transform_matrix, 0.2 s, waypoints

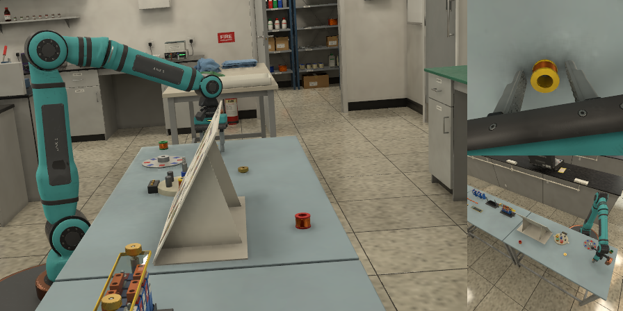R 570 154 17, 0 0 -100, -96 27 0, 55. Base. Camera 420 -1960 488, 10 97 -23, 99 -12 -8
matrix: -0.270 -0.963 -0.002 0.570 -0.963 0.270 0.000 0.154 0.001 0.002 -1.000 0.017; gripper: 0.055
base: 0.000 0.000 0.000

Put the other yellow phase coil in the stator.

matrix: -0.270 -0.963 -0.003 0.570 -0.963 0.270 -0.001 0.154 0.002 0.003 -1.000 0.017; gripper: 0.015
